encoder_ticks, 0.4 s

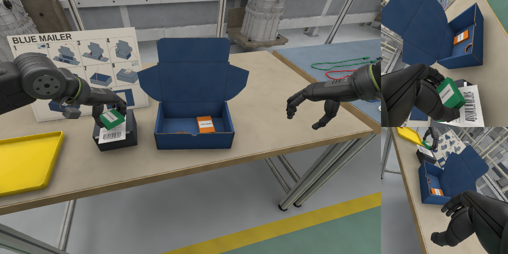R joints 97 80 -79 117 108 -66 -13, 448 -267 187, 4 4 -100, 64 77 5, 43, tips 13 11 104, 18 67 105, 3 67 105, -10 68 102, -23 70 92. L joints 105 65 -100 112 88 -54 2, 519 226 124, 8 9 -99, -71 70 1, 51, tips 13 -6 104, 18 -69 105, 3 -69 105, -11 -69 102, -23 -65 92. Torso joints 601. Base. Head 0 45. Camera 135 0 474, 71 0 -71, 0 -100 0
3151,2958,1151,3377,3275,1296,1901,43,13,11,104,18,67,105,3,67,105,-10,68,102,-23,70,92,3243,2792,905,3325,3055,1430,2073,51,13,-6,104,18,-69,105,3,-69,105,-11,-69,102,-23,-65,92,601,0,0,2048,2049,2557

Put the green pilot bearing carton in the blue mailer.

3151,2959,1151,3378,3277,1296,1900,44,13,12,104,18,68,105,3,67,105,-10,68,102,-23,70,92,3175,2561,962,3119,3219,1441,1798,36,12,-28,102,17,-55,103,3,-62,104,-10,-67,102,-23,-65,92,601,0,0,2048,2049,2557
